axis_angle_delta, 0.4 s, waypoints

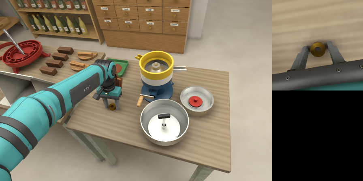R 703 -51 15, -23 2 -97, 7 100 0, 50. Camera 274 -343 721, 60 20 -78, 18 -98 -12

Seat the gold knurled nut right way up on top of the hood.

position: 0.1 0.0 0.0; rotation: -0.07 -1.00 0.00 13.2
